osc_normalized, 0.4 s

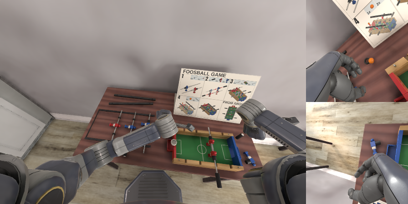R 346 -539 180, 45 -78 -43, -70 -2 -71, 16, tips 15 25 125, 15 69 125, 6 43 74, -10 40 66, -22 39 59. L 401 -68 112, 1 7 -100, -99 14 0, 27, tips 15 -26 125, 23 -67 126, 6 -68 125, -10 -40 66, -22 -39 59. Base. Head 0 53. Camera 107 -2 701, 60 0 -80, 0 -100 0

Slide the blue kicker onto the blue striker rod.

[-0.238, -0.013, -0.240, 0.097, 0.394, 0.195, 0.67, 0.000, 0.000, 0.000, 0.000, 0.000, 0.000, 0.000, 0.000, 0.000, 0.000, 0.000, 0.000, 0.000, 0.000, 0.000, 0.083, 0.221, -0.086, 0.048, -0.008, 0.004, 0.44, 0.000, 0.000, 0.000, 0.000, 0.000, 0.000, 0.000, 0.000, 0.000, 0.000, 0.000, 0.000, 0.000, 0.000, 0.000, 0.000, 0.000, 0.000, 0.000, 0.000]
